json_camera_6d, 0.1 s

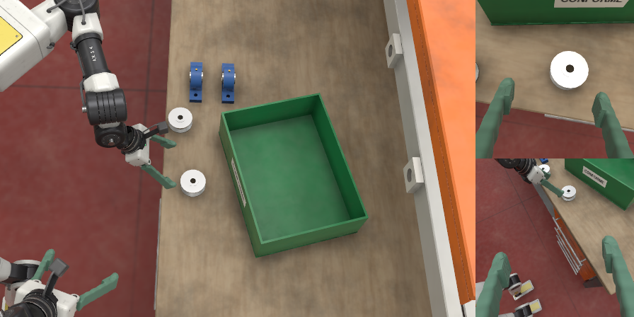R -314 223 1143, 18 -25 95, 94 32 -10, 124. L -188 16 1569, 48 36 80, 5 90 -43, 107. Camera 1521, 8 -44 -90
{"right": {"position": [-0.314, 0.223, 1.143], "rotation": [0.285, -0.914, -0.290, 0.941, 0.324, -0.097], "gripper": 0.124}, "left": {"position": [-0.188, 0.016, 1.569], "rotation": [0.873, -0.247, -0.420, 0.046, 0.900, -0.434], "gripper": 0.107}}

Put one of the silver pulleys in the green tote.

{"right": {"position": [-0.314, 0.224, 1.143], "rotation": [0.285, -0.913, -0.291, 0.941, 0.324, -0.096], "gripper": 0.124}, "left": {"position": [-0.163, 0.034, 1.569], "rotation": [0.873, -0.247, -0.419, 0.046, 0.900, -0.434], "gripper": 0.103}}
